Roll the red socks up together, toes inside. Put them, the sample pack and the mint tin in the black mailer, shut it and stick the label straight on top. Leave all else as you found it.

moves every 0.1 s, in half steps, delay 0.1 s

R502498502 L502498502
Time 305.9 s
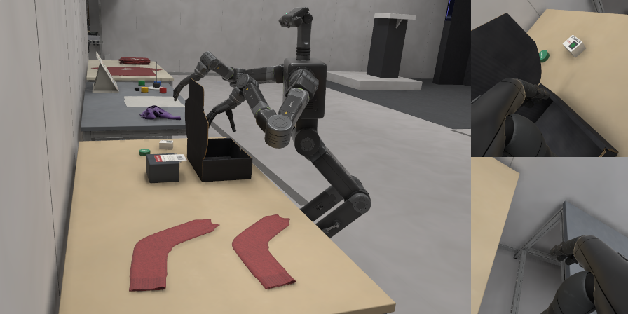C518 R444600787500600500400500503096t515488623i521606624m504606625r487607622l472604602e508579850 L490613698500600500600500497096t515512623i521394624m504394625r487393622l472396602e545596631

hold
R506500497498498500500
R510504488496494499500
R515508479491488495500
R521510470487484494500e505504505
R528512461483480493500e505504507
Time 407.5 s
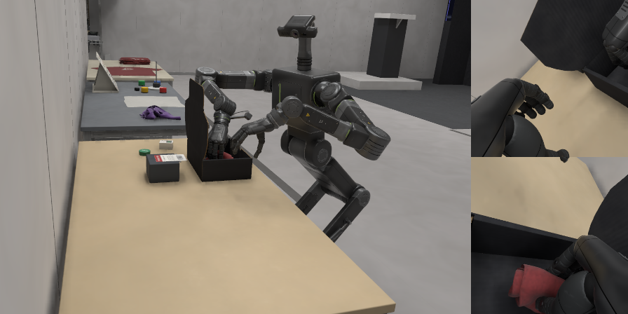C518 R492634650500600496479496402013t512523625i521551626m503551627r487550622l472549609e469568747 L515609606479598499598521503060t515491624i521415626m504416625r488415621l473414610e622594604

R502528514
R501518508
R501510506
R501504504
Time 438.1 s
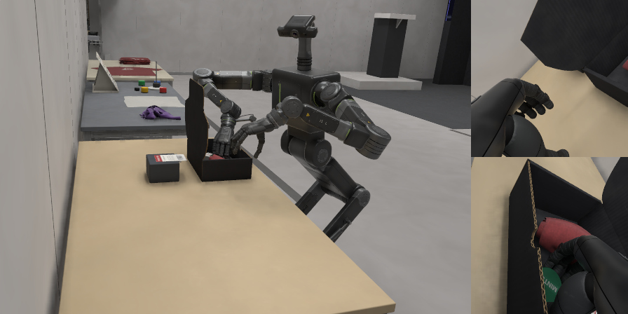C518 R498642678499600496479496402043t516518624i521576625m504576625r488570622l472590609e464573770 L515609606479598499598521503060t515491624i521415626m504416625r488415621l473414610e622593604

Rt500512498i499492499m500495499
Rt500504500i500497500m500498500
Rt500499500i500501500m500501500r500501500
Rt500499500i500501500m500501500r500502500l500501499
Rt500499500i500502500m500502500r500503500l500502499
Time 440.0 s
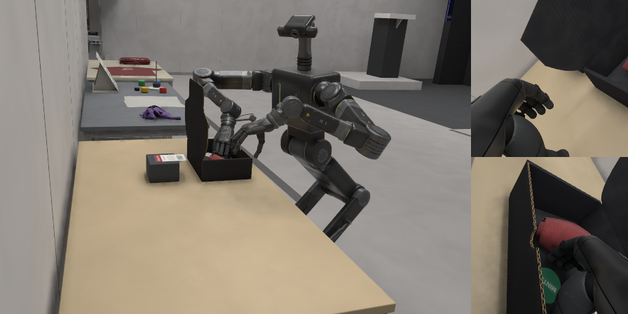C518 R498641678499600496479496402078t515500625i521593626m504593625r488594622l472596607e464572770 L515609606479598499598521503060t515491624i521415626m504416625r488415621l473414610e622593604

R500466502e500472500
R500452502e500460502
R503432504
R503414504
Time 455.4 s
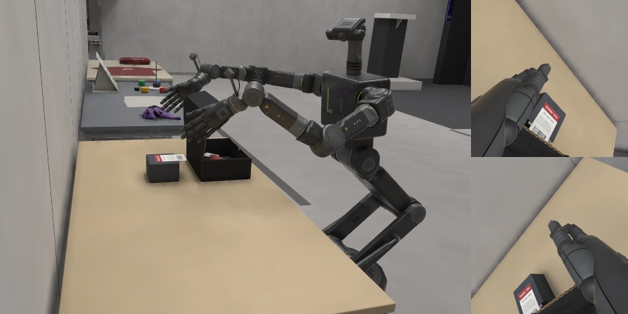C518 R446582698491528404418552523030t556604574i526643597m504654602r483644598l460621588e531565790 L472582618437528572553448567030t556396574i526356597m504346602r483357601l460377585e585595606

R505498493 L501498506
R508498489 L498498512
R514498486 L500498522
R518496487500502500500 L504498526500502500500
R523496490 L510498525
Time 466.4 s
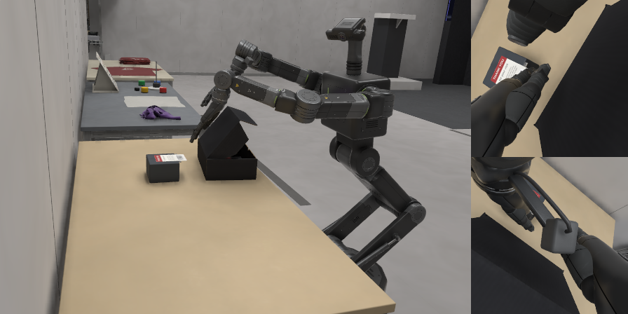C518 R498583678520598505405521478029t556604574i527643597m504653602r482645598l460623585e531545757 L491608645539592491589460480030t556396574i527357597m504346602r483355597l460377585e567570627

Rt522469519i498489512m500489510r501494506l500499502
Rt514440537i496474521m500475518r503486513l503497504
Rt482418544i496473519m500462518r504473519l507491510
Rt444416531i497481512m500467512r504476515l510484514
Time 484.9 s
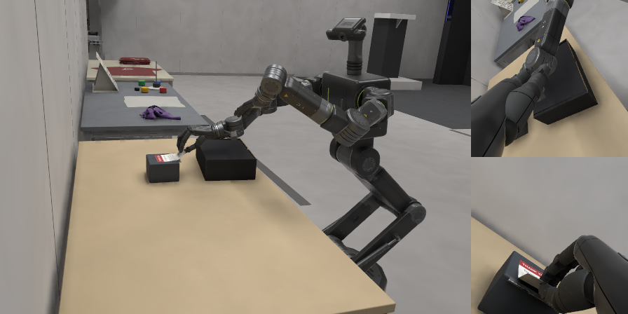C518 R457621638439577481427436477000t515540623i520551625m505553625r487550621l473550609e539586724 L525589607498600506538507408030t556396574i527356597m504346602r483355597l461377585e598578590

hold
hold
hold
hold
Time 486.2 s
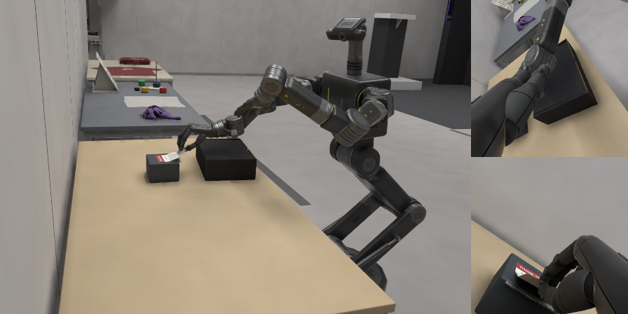C518 R457618639438576481428435478000t516540623i521551625m504552624r487550621l473549609e538585726 L525589607498600506538507408030t556396574i527356597m504346602r483355597l461377585e598578590

R517444505498500511500
R519440507496500513500
R526440510494500515500
R533440517495500517500
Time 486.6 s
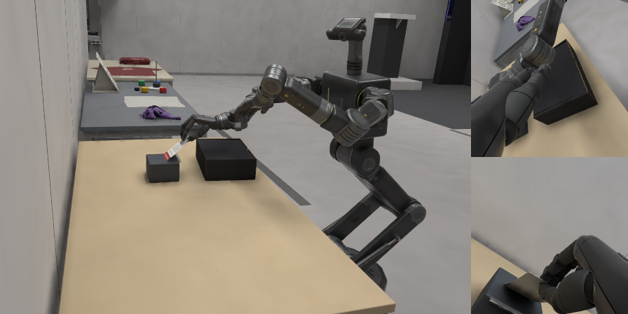C518 R459608640433571479432430479000t516540623i521551625m504552625r487550621l473549609e535582730 L525589607498600506538507408030t556396574i527356597m504346602r483355597l461377585e598578590

R542446523494500515500
R552460532496502513500t500507498i500494498m500498499
R559470539497502509500
R566480544499502504500
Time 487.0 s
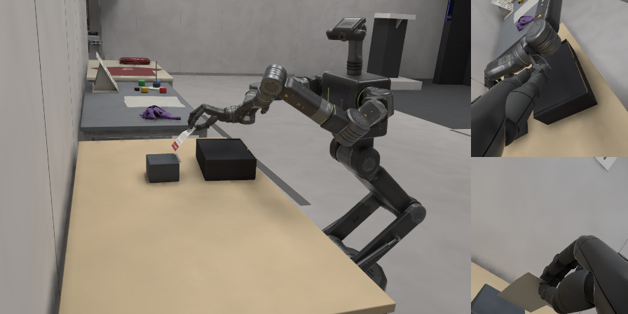C518 R467598643426563477440422482000t516540623i521551625m504552625r487550621l473549609e532580738 L525589607498600506538507408030t556396574i527356597m504346602r483355597l461377585e598578590

R568484545498502502500
R569488547499504504500
R567492550499504504500e493502534
R567500552499506506500e495504531
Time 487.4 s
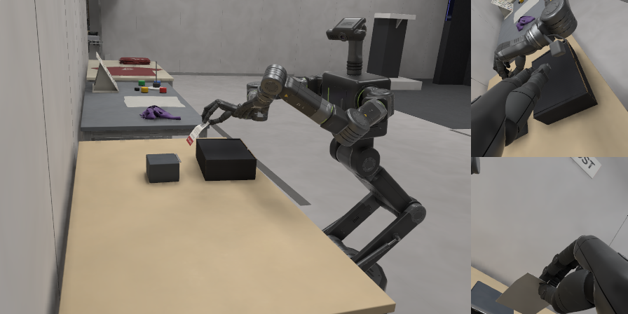C518 R481594653423560478442420484000t516540624i521550625m504552625r487550621l473549609e529581748 L525589607498600506538507408030t556396574i527356597m504346602r483355597l461377585e598578590

R566506554499506506500e497508529
R563518552499506508500e498520525
R557524551499506508500e500524522
R550532546499506506500e501526518
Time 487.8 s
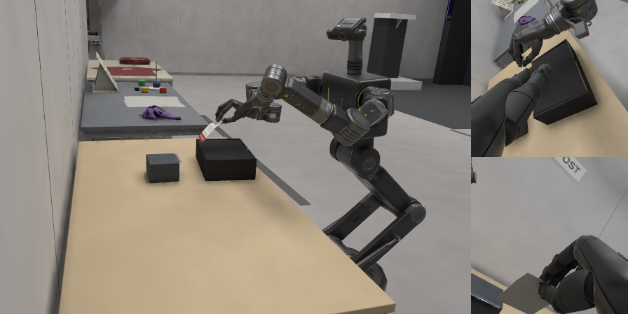C518 R493596662419556480446417487000t516540624i521550625m504552625r487550621l473549609e529583754 L525589607498600506538507408030t556396574i527356597m504346602r483355597l461377585e598578590

R541530540499504504500e503522516
R529524530
R519514517500502502500
R508504509
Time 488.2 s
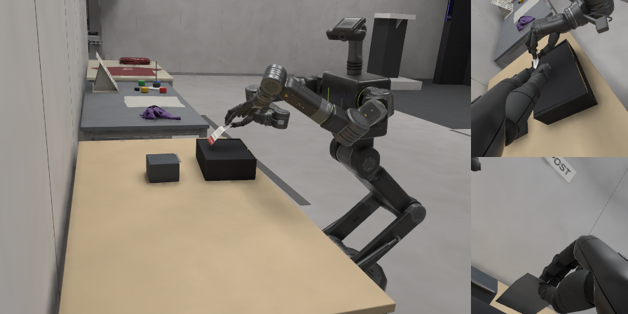C518 R499601669418553481448415488000t516540624i521550625m504552625r487550621l473549609e529586756 L525589607498600506538507408030t556396574i527356597m504346602r483355597l461377585e598578590

R505500503
L498504502
L493514505
L477536508
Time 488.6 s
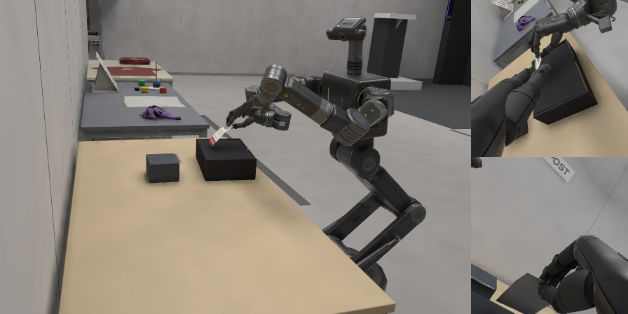C518 R500601670417553482448415489000t516540624i521550625m504552625r487550621l473549609e529587756 L524589607498600506538507408030t556396574i527356597m504346602r483355597l461377585e598578590

R500498502 L463560510
L449582512
L442596516
L442596516
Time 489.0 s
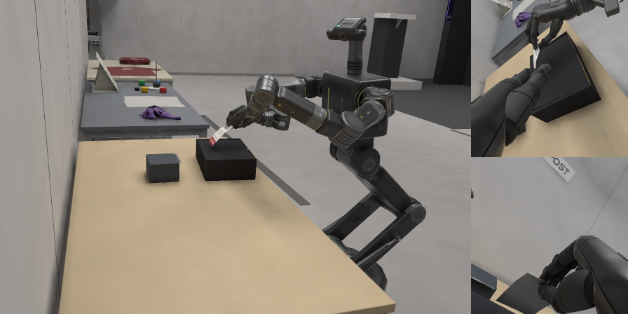C518 R500601670417553482448415489000t516540624i521550625m504552625r487550621l473549609e529587756 L518600608498600506538507408030t556396574i527356597m504346602r483355597l461377585e595582593

L448592515
L459568511
L473546509
L487522504
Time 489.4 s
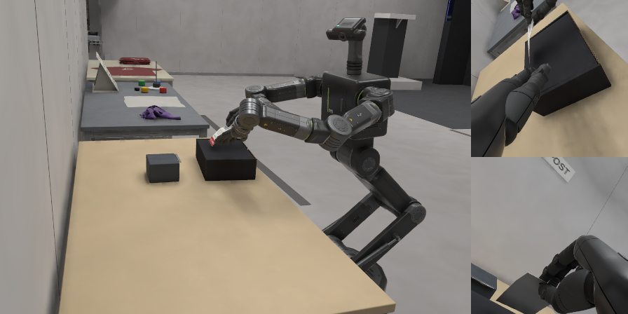C518 R500602669417553482448415489000t516540624i521550625m504552625r487550621l473549609e529587756 L508618610498600507538507408030t556396574i527356597m504346602r483355597l461377585e587586600

hold
hold
hold
hold
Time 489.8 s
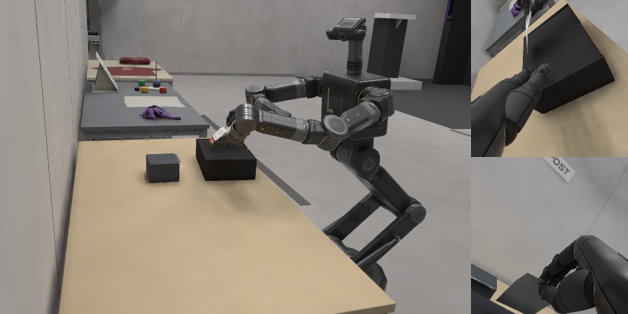C518 R500601669417553482448415488000t516540624i521550625m504552625r487550621l473549609e529587756 L506621610498600506538507408030t556396574i527356597m504346602r483355597l461377585e586587602

hold
R500500502498502500500
R500502502496504499500
R500504500496504499500
R500506502496504499500 L501498506
R502510502496502501500 L500498512
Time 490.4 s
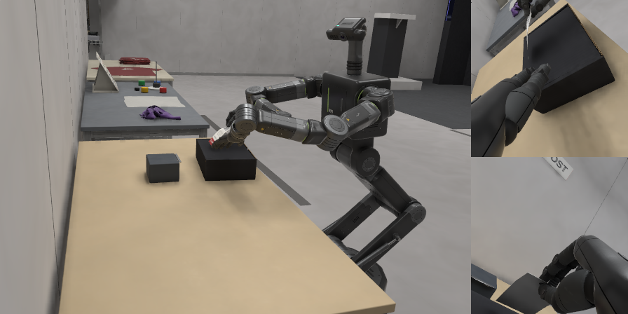C518 R500602669417553482447415491000t516540624i521550625m504552625r487550621l473549609e529588755 L506621610498600506538507408030t556396574i527356597m504346602r483355597l461377585e586587602

R502516502496502501500 L496500527
R504522501 L493500542
R509526505499500496500 L489502557
R513528506501500494500e504512497 L489504567e494512511
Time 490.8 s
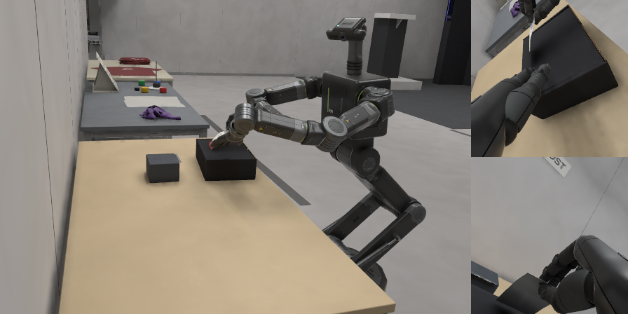C518 R501607669417553482447416493000t516540624i521550625m504552625r487550621l473549609e530591755 L504621617498600506538507408030t556396574i527356597m504346602r483355597l461377585e585589603

R517528507501500492500e504510497 L488508577e494514513
R521528505503500491500 L489510581
R521530507502500488500 L489512581
R519530507504500485500 L488514577
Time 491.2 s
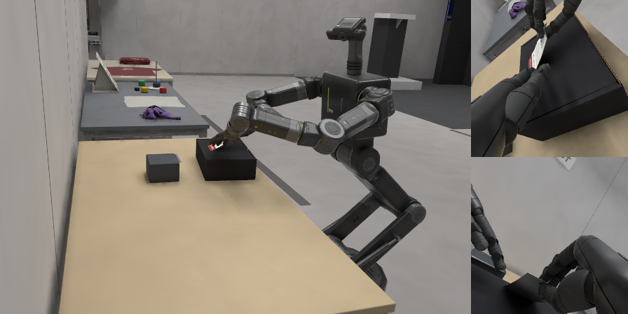C518 R504613670421559483442419492000t516540624i521550625m504552625r487550621l473549609e531594754 L502624631498600506538506408030t556396574i527356597m504346602r483355597l461377585e584592606

R515526508503500481500 L491522566
R513522506503498481500 L495526554
R509514503501498484500 L500528535
R506508501502500489500 L501526518
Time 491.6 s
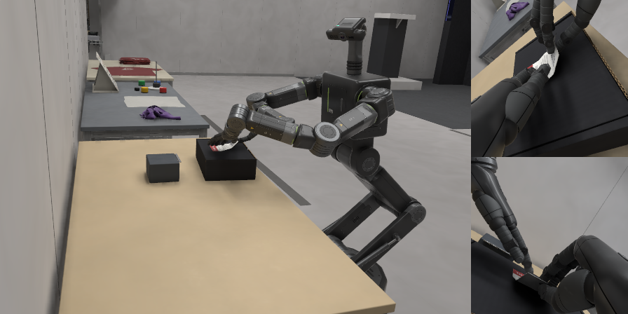C518 R507618671428568484433426491000t516539624i521551625m504552625r487550621l473549609e532596755 L500629642498600506538506408030t556396574i527356597m504346602r483355597l461377585e583596609

L503520508
R504498501 L503512504
hold
Lm500502502
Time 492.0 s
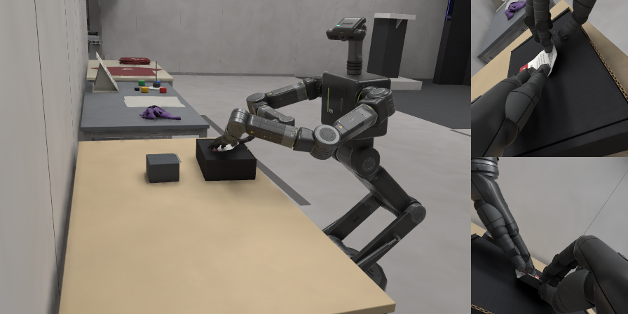C518 R507619671430569484431428490000t515539624i521550625m504552625r487550621l473549609e532597755 L500632643497600507538507408031t556396574i527356597m504345600r483355597l461377585e583598610

L502502502
Lm500503503
Lm500503504
Rt500504499i499497499m500499500
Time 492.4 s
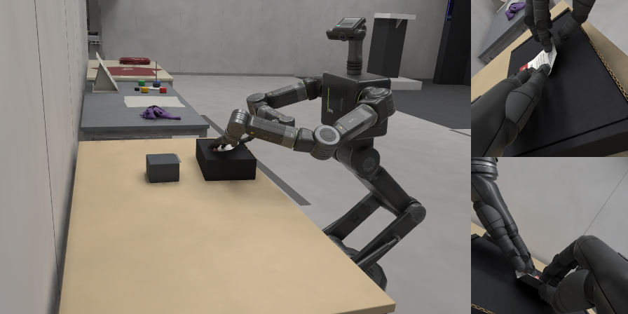C518 R507619671430569484431428490000t515539624i521550625m504552625r487550621l473549609e532597755 L500632643497600507538508408031t556396574i527356597m504345599r483355597l461377585e583598610

Rt501500500i500499500m500499500 Lm500504505r499500500
Rt500499500i500501500m500501500r500501500l500501500
Rt500498500i500502500m500502500r500502500l500502500
Rt500498500i500503500m500503500r500503500l500503500 Lm500505505
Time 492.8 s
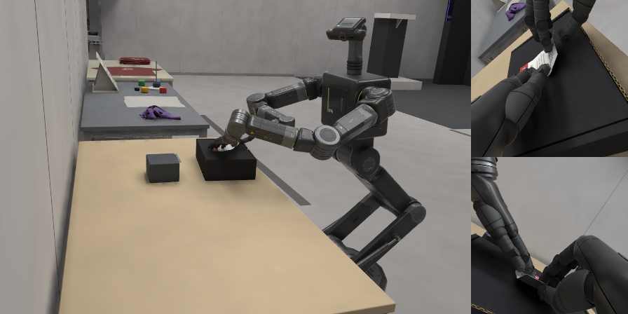C518 R507619671430569484431428490000t515538624i521551625m504553625r487550621l473550609e532597755 L500632643497600507538508408031t556396574i527356597m504345600r482355597l461377585e583598610

Rt500497500i500503500m500504500r500504500l500504500 Lm500505506
Rt500492500i500509500m500507500r500508500l500511500 Lr501500500
Rt500492500m500507500r500508500 Lm500506506
Rt500492500r500508501 Lm500505506
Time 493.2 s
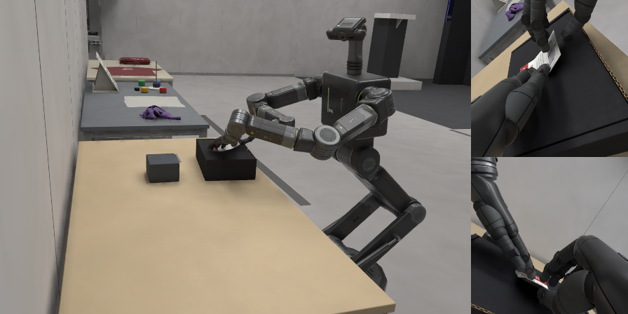C518 R507619671430569484431428490011t515533624i521558625m504559625r487557621l473558609e532597755 L500632643497600508538508408031t556396574i527356597m504345601r482355597l461377585e583598610

Rt500494500i500503500l500505500 Lm500506506
hold
hold
Rt500499500 L502502500
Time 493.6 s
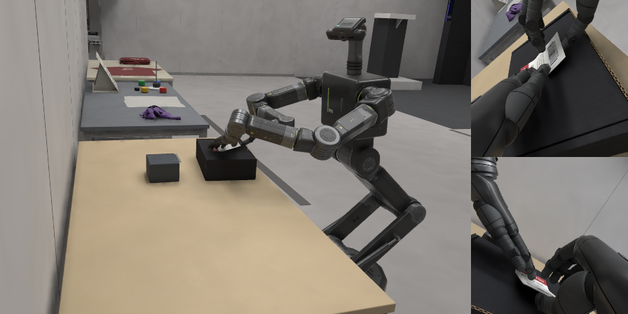C518 R507619671430569484431428490021t515527624i521562625m504562625r487563622l473564609e532597755 L500632643497600508538508408030t556396574i527356597m505346601r483355597l461377585e583598610

Rt499500501 Lm499506506
Rt499501501
R502498502t500504500 Lm499506507
R511498504t500505500 Lm499507508
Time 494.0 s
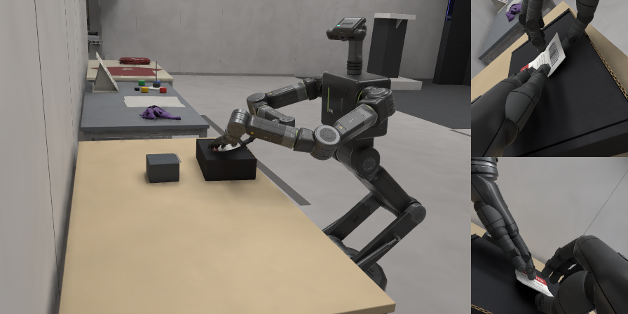C518 R507619671430569484431428490021t515527625i521562625m504562625r487563622l472565609e532597755 L500632643497600508538508408030t556396574i527356597m505346601r483355597l461377585e583598610

R523498506e500498498
R534498511t500502500e499500496 Lm499506507
R541496514e500502498
R529494528502498498500
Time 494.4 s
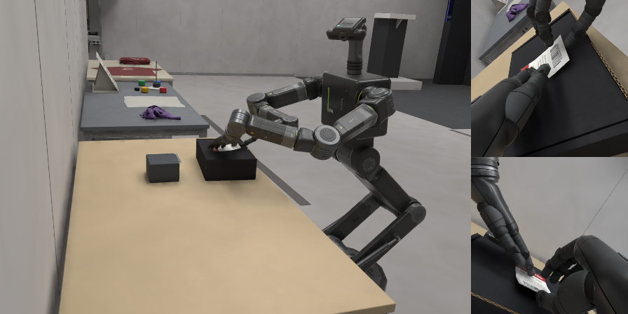C518 R512618672430569484431428490016t515531625i521562625m504562625r487563622l473565609e532596755 L500631643497600508538509408030t556396574i527356597m505346602r483355597l461377585e583598610

R508486549505498495500 Lm499506506
R481482570507496491500 Lm499506506
R464480579508494489500e490466597
R445488572508492485500e495460604
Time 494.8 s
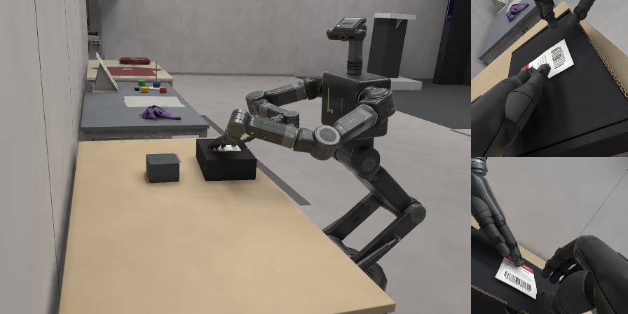C518 R511616683434573485428432486016t515531625i521562625m504562625r487563622l473565609e531594767 L500631643497600508538509408030t556396574i527356597m505346602r483355597l461377585e583598610

R428500556509490480500e500460599
R418510542508490474500e506466588 Lm499506506
R416516534506490475500e508472572 L502504498498500498500
R433518525505492479500
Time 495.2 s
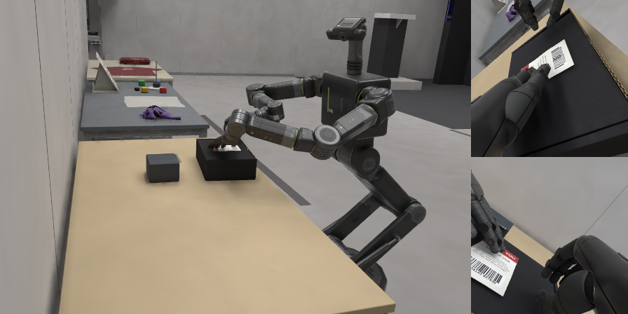C518 R497618692446583485420444478016t515531625i521562625m504562625r487563622l472565609e531587784 L500631643497600508538509408030t556396574i527356597m505347602r483355597l461377585e583598610

R458528515504494485500 L506506499498500500500m499506506
R483524505 L512506500500500500500
R496520501 L525510502502500500500
R500516502 L535510504502500500500m501506507
